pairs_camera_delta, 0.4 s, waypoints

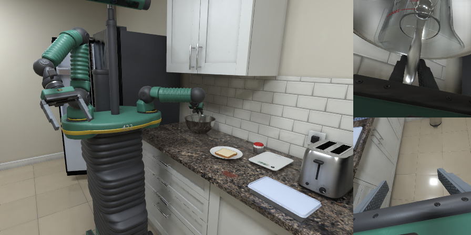R -381 15 760, 55 81 -20, -62 24 -74, 110. L 197 -44 1730, 34 42 84, -90 -12 43, 26. Base. Camera 1429, 2 -97 -23

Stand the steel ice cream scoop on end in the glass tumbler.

R: position x=-1 y=+0 z=-1 rotation rx=+0.0 ry=+0.0 rz=-0.1 | L: position x=+2 y=+5 z=+3 rotation rx=-0.3 ry=+0.1 rz=+0.1 grip=-26 | base forward=+0 left=+0 turn_left=+0.0
